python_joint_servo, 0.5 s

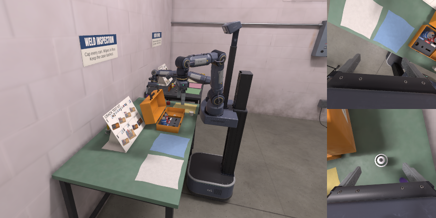R joints 5 79 11 12 -6 86 -86, 716 -167 154, 5 41 -91, 99 -13 -1, 110. L joints 18 6 -32 70 -9 89 -29, 296 569 402, 0 0 -100, 36 -93 0, 110. Torso joints 568. Base. Camera 148 1643 804, 21 -89 -40, -97 -24 2
right.servo_j([0.083, 1.385, 0.184, 0.208, -0.102, 1.503, -1.494])
right.gripper.move(0.110)
left.servo_j([0.322, 0.113, -0.554, 1.219, -0.164, 1.559, -0.514])
left.gripper.move(0.110)
torso.move(0.568)
base.move(0.000, 0.000, 0.000)

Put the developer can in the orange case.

right.servo_j([0.082, 1.437, 0.184, 0.250, -0.101, 1.408, -1.495])
right.gripper.move(0.100)
